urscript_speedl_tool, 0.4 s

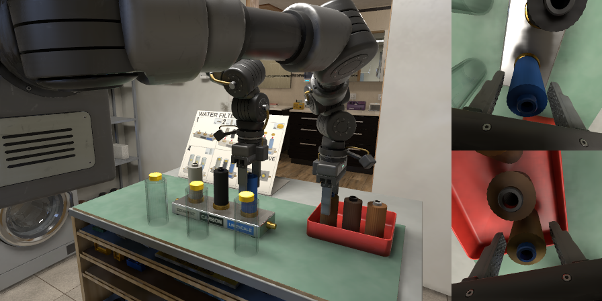R 264 319 727, 0 100 1, -54 1 -84, 60. L 60 277 755, 0 100 0, 54 0 84, 60. Base. Camera 402, 0 23 97, 100 1 0

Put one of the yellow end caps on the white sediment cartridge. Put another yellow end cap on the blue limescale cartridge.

speedl(in_tool([0.000, 0.000, -0.016, 0.00, 0.00, 0.00]), a=5) # right
rq_move(139) # right
speedl(in_tool([0.001, -0.001, -0.019, 0.00, 0.00, 0.00]), a=5) # left
rq_move(139) # left
set_base([0.000, 0.000, 0.000])
